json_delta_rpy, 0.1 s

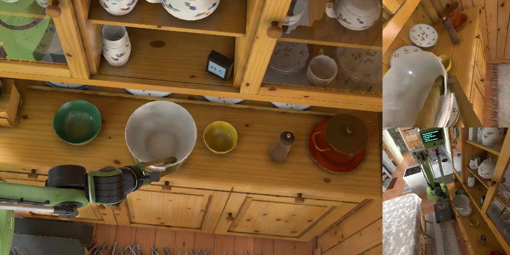R 666 230 245, 59 50 -64, 40 -86 -30, 3. Camera 687 -266 1727, 2 38 -92, 100 8 5

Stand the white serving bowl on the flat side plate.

{"arm": {"position": {"x": -3.5, "y": 11.3, "z": -20.7}, "rotation": {"roll": 0.3, "pitch": -0.1, "yaw": -1.0}, "grip": 0.00}}
